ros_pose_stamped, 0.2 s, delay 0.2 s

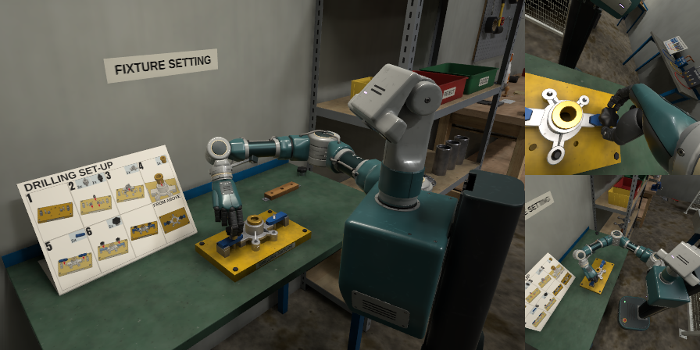R 493 -70 98, 0 1 -100, -77 64 1, 40, tips 15 19 124, 24 74 125, 7 75 125, -10 40 66, -21 39 60. Base. Camera -58 656 678, 48 -77 -42, -85 -53 0
pose: {position: {x: 0.4929, y: -0.0700, z: 0.0976}, orientation: {x: -0.424, y: 0.906, z: 0.005, w: 0.002}}
gripper: {position: 0.0403}
thumb: {thumb_x: 0.0153, thumb_y: 0.0189, thumb_z: 0.1242}
index: {index_x: 0.0240, index_y: 0.0737, index_z: 0.1254}
middle: {middle_x: 0.0067, middle_y: 0.0747, middle_z: 0.1248}
ring: {ring_x: -0.0099, ring_y: 0.0403, ring_z: 0.0662}
little: {little_x: -0.0212, little_y: 0.0390, little_z: 0.0595}
base: {forward: 0.0000, left: 0.0000, turn_left: 0.000}

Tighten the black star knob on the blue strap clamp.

pose: {position: {x: 0.4929, y: -0.0702, z: 0.0973}, orientation: {x: -0.331, y: 0.944, z: 0.000, w: 0.000}}
gripper: {position: 0.0227}
thumb: {thumb_x: 0.0165, thumb_y: 0.0376, thumb_z: 0.1203}
index: {index_x: 0.0229, index_y: 0.0637, index_z: 0.1238}
middle: {middle_x: 0.0056, middle_y: 0.0659, middle_z: 0.1231}
ring: {ring_x: -0.0099, ring_y: 0.0403, ring_z: 0.0637}
little: {little_x: -0.0212, little_y: 0.0390, little_z: 0.0575}
